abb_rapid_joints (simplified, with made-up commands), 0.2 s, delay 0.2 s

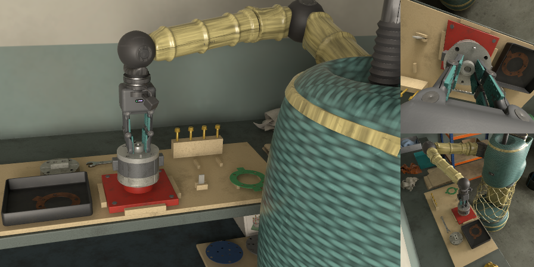R joints 107 32 80 113 103 84 -74, 641 -5 154, 0 0 -100, 46 89 0, 28. Torso joints 551. Base. Camera -247 658 642, 66 -65 -38, -69 -72 3
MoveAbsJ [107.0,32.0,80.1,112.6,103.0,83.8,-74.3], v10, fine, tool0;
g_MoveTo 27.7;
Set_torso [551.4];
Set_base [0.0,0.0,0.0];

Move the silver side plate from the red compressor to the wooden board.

MoveAbsJ [108.6,32.4,81.0,112.3,104.8,85.0,-74.9], v100, fine, tool0;
g_MoveTo 0.4;
Set_base [0.1,0.0,0.0];
